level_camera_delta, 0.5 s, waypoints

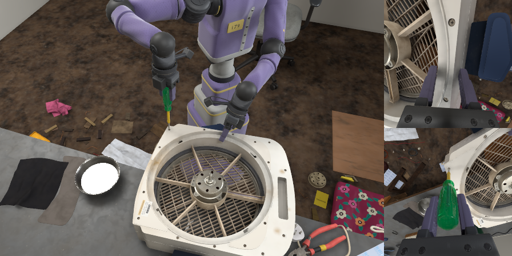R -74 630 631, 0 100 0, 83 0 -55, 27. L 109 806 608, -35 88 -32, 24 41 88, 32. Camera 1636, 0 78 62, 100 0 0

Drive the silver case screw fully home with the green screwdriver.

R506504489499637501473 L500499499499500500468
